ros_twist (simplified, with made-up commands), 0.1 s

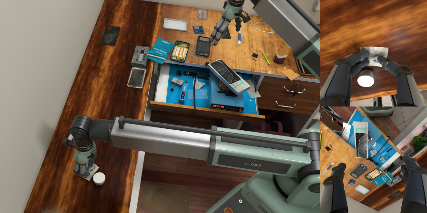R 627 -95 277, 0 0 -100, 0 100 0, 126, tips 0 -75 146, 12 74 147, -12 74 147. L 565 623 17, -1 1 -100, 42 -91 -1, 18, tips 0 17 145, 12 -17 147, -12 -17 146. Camera -1 871 1086, 45 -46 -76, -63 -77 9

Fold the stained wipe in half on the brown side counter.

right_twist: {linear: {x: 0.000, y: 0.000, z: 0.000}, angular: {x: 0.00, y: 0.00, z: 0.00}}
right_gripper: {position: 0.126}
right_thumb: {thumb_x: 0.000, thumb_y: 0.000, thumb_z: 0.000}
right_index: {index_x: 0.000, index_y: 0.000, index_z: 0.000}
right_middle: {middle_x: 0.000, middle_y: 0.000, middle_z: 0.000}
left_twist: {linear: {x: 0.000, y: 0.000, z: 0.000}, angular: {x: 0.00, y: 0.00, z: 0.00}}
left_gripper: {position: 0.009}
left_thumb: {thumb_x: 0.000, thumb_y: -0.055, thumb_z: -0.020}
left_index: {index_x: 0.000, index_y: 0.038, index_z: -0.011}
left_middle: {middle_x: 0.000, middle_y: 0.035, middle_z: -0.010}
